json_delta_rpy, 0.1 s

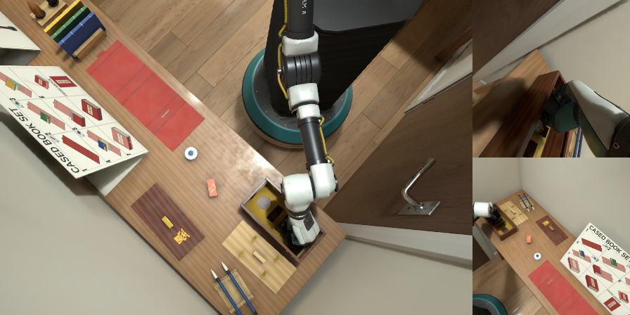R 640 -249 37, 19 -35 -92, 80 60 -7, 21, tips 16 33 123, 16 93 127, 7 45 63, -10 43 56, -22 41 51. Base. Camera 560 -407 1084, -16 2 -99, 16 99 0

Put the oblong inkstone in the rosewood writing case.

{"arm": {"position": {"x": 0.6, "y": 0.9, "z": -0.8}, "rotation": {"roll": 0.3, "pitch": -0.4, "yaw": 0.0}, "grip": 0.06}}
